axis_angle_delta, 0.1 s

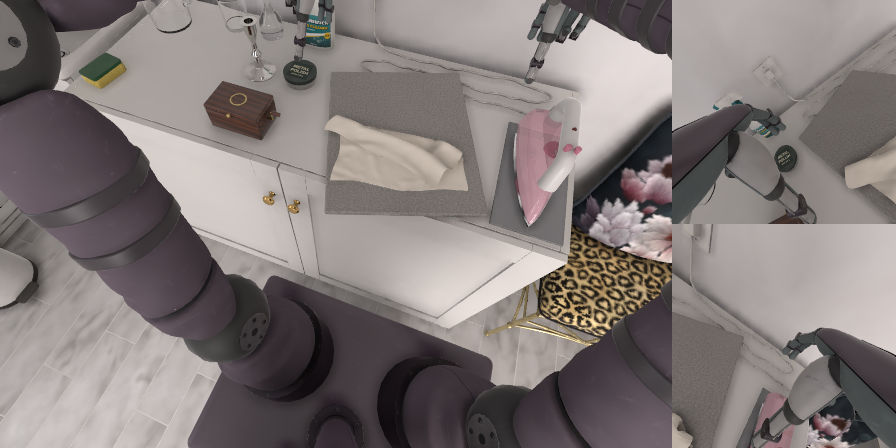R 685 -119 1083, 0 0 -100, 100 0 0, 114, tips 15 -25 137, 24 109 141, 6 109 141, -9 32 77, -23 29 74. L 597 293 1078, 0 0 -100, -100 0 0, 114, tips 15 25 137, 24 -109 141, 6 -109 141, -9 -32 71, -22 -31 63. Camera 32 24 1477, 43 17 -89, 36 -93 0

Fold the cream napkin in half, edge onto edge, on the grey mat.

right position: 0.0 0.0 0.0; rotation: 0.01 -0.87 0.49 0.1; thumb: 0.0 0.0 0.0; index: 0.0 0.0 0.0; middle: -0.1 0.0 0.0; ring: 0.0 0.0 -0.6; little: 0.1 0.2 -1.0
left position: 0.0 0.0 0.0; rotation: 0.08 -0.97 0.22 0.1; thumb: 0.0 0.0 0.0; index: 0.0 0.0 0.0; middle: 0.0 0.0 0.0; ring: 0.0 0.0 0.1; little: 0.0 0.0 0.0
